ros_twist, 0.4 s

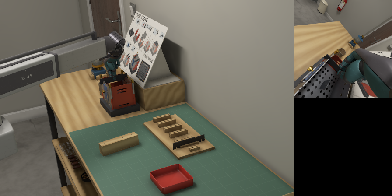R 822 197 144, 11 -7 -99, 30 95 -3, 1, tips 17 39 122, 25 56 121, 9 54 123, -8 29 64, -17 31 56. Base. Camera -549 -1551 964, 61 68 -39, 71 -69 -9

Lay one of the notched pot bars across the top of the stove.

twist: {linear: {x: 0.001, y: 0.000, z: 0.029}, angular: {x: 0.00, y: 0.00, z: 0.00}}
gripper: {position: 0.022}
thumb: {thumb_x: -0.003, thumb_y: -0.031, thumb_z: 0.000}
index: {index_x: -0.003, index_y: 0.025, index_z: 0.005}
middle: {middle_x: -0.002, middle_y: 0.030, middle_z: 0.001}
ring: {ring_x: 0.002, ring_y: 0.003, ring_z: 0.017}
little: {little_x: -0.002, little_y: 0.000, little_z: 0.016}
cmd_vel: {linear: {x: 0.000, y: 0.000}, angular: {z: 0.000}}
